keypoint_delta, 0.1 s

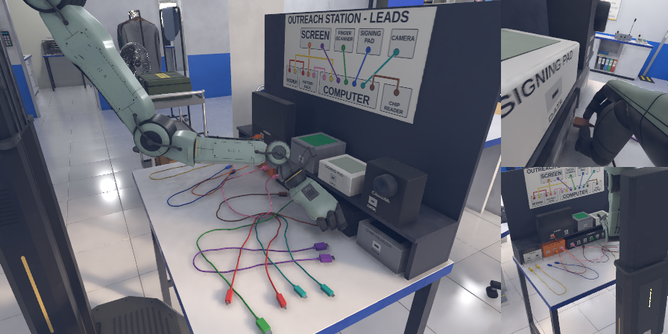R 235 533 754, 43 89 16, 39 -3 -92, 4, tips 21 40 128, 24 71 131, 8 54 76, -14 52 67. Camera 566, -1 42 91, 100 1 0

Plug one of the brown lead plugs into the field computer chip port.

R503500502502500496498500504t504523487i505477485m500500500r500500500
